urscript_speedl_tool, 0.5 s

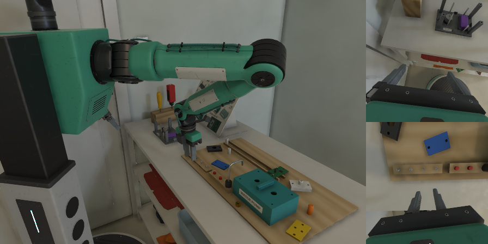R 14 529 871, 6 100 4, 59 0 -80, 32. L -379 514 1191, 47 85 24, 46 0 -89, 110. Base. Camera 610, -1 40 92, 100 3 0

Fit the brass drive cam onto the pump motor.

speedl(in_tool([-0.019, 0.299, 0.022, 0.02, 0.09, -0.13]), a=5) # right
rq_move(181) # right
speedl(in_tool([0.000, 0.000, 0.000, 0.00, 0.00, 0.00]), a=5) # left
rq_move(0) # left
set_base([0.000, 0.000, 0.000])
